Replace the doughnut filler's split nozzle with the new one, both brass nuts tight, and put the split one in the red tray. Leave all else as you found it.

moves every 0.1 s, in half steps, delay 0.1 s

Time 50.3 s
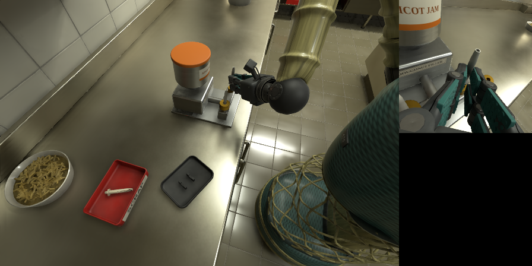C556 R528610374463550579591500542009e587502411

R503506499
R503508499
R503508499
R501508498
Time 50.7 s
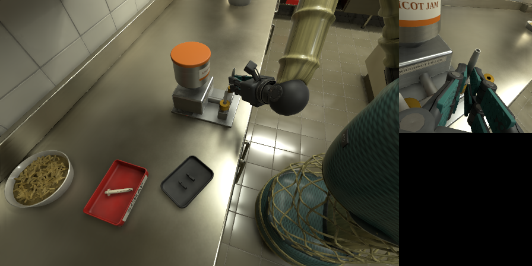C556 R528611374463550579591500542009e586502411

R500508500
R500508500
R500508500
R500510500
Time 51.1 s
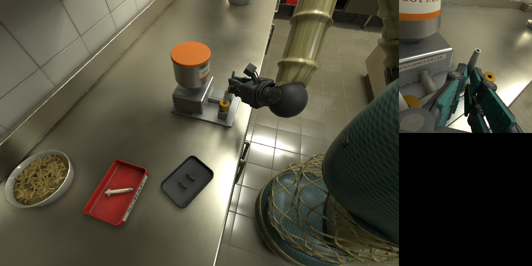C556 R528613374463550579591500542009e585503410

R500510500
R501508498
hold
hold
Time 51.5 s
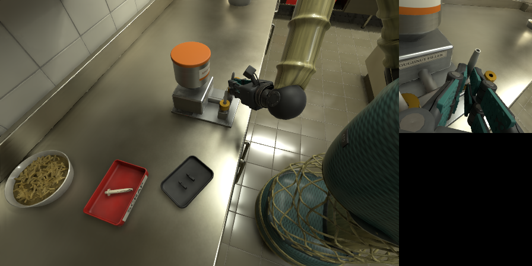C556 R528614374463549579591500542009e584504409

hold
R500500500500500500500
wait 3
R500500500500500500525
hold
hold
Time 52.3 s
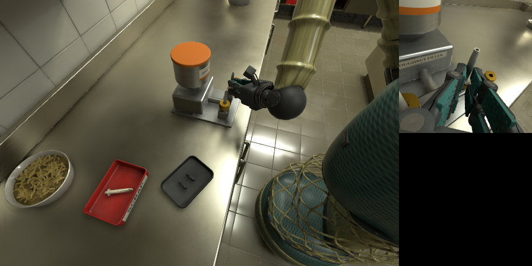C556 R528615374463549579591500542019e584504409

hold
R502498494
R508492484
R515486476498498499500
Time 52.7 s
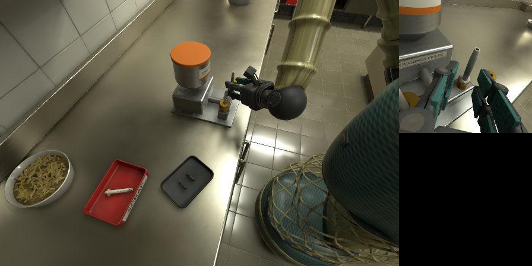C556 R529614372463549579591500542034e584503408

R521484476494500498500
R528488487489502496508
R535496504480502491500
R543504522471502487513
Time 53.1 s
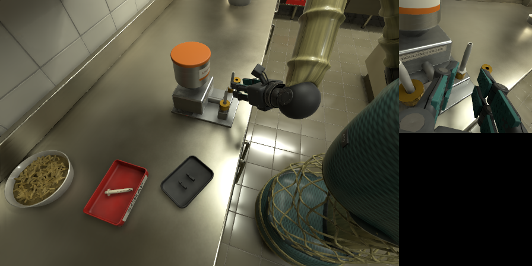C556 R534612369464555576591501542037e586502409

R543508534462502487500
R534510546457504483503e579532635
R519512560452506479500e606520621
R504514573447506477500e624510604
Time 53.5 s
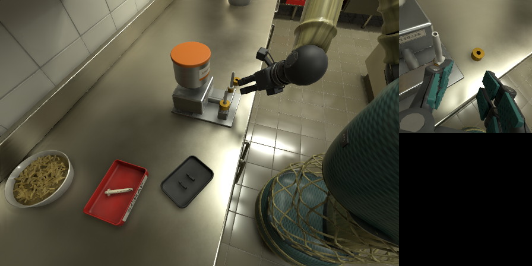C556 R542614379476581553592502539050e606506439

R488512581445506476500e620516592
R477510583445506476500e597536590
R472510579448506479500e569568597
R476512568455506482500
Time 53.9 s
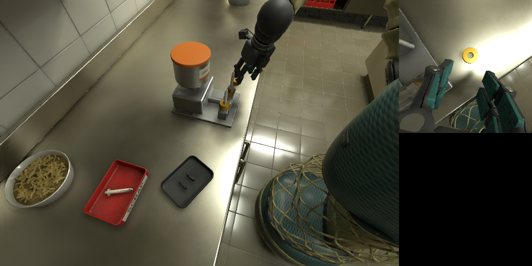C556 R539616394491597522594501535050e624510454

R484516550469504487500
R489518530482502491500
R494522511493500495500
R497524503498500499500
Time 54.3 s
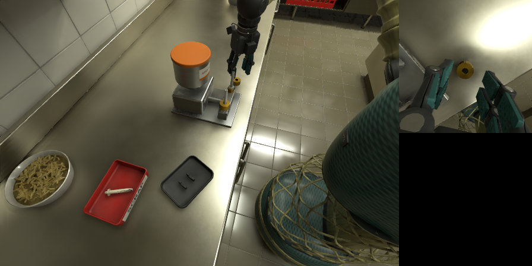C556 R536621404500600500595500532050e630526469

hold
hold
hold
R501500498
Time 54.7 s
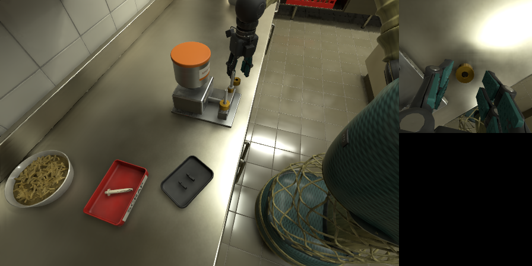C556 R536622404500600500595500532050e629527469

hold
hold
R501506498
R498516499500500500497
R498528499
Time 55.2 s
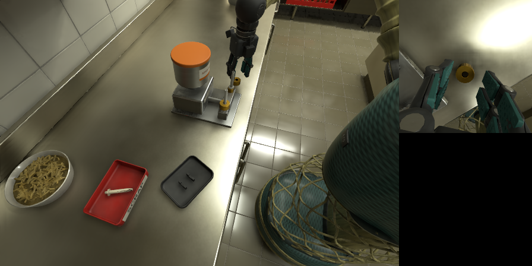C556 R536623404500600500595500532050e629527469

R498534499500500500495
R500532500
R500524500
R501514498
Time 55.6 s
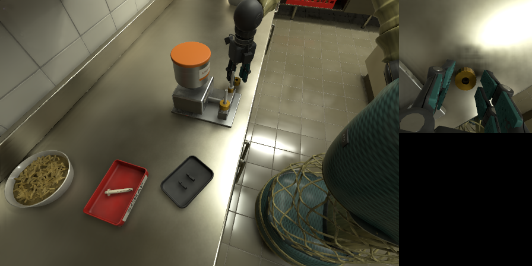C556 R535630404500600500595500532045e626529470

hold
hold
R500498500500500500478
hold
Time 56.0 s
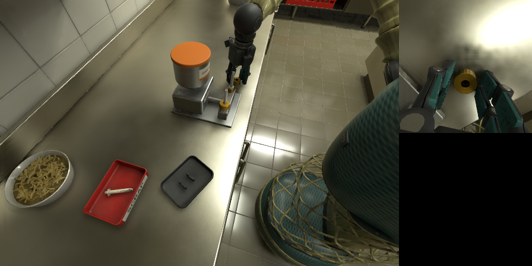C556 R536631404500600500595500532045e626529470

hold
hold
hold
hold
R498486499
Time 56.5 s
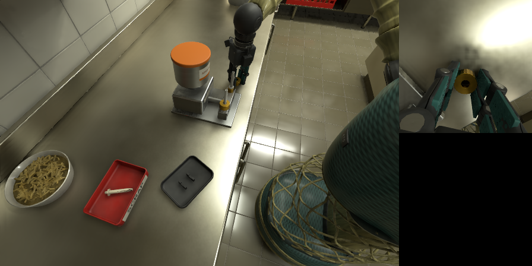C556 R536631404500600500595500532031e626529470

R499468497500498500500
R499442496500492500500
R499422491500484500500
R495416483500468500500
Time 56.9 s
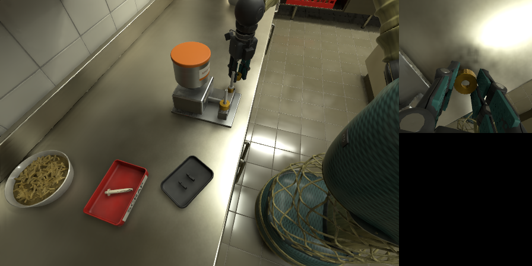C556 R535622403500600500593500536031e628528470

R492422476501450498500
R488436468501434498500
R486446463501422498500
R484452460500414500500
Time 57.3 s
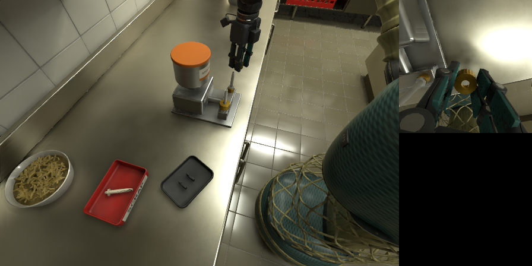C556 R533607398500600500571500571031e629525468

R483454458500412500500
R486458457500414500500
R484460456500414500500
R484468456500416500500
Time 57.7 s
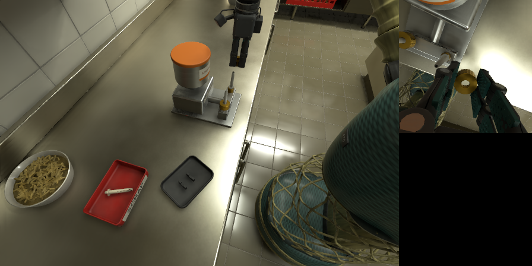C556 R530597389500600500513500599031e622526467

R482478455500424500500
R484488460500438500500
R490496469500454500500
R494506481500472500500
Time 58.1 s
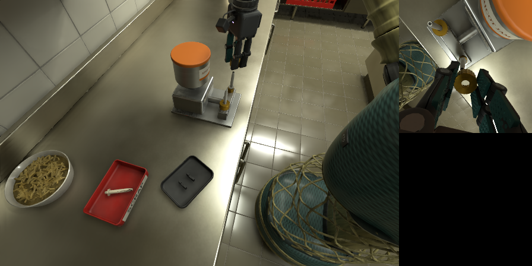C556 R526593379500600500458500591031e612529464

R497512490500488500500
R499510496500496500500
hold
hold
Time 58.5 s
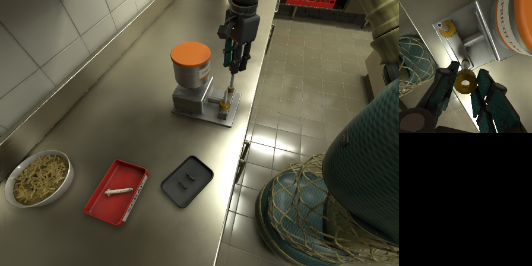C556 R526594378500600500453500588031e610530464

R500510500
R500526500
R500546500
R500558500e490516505
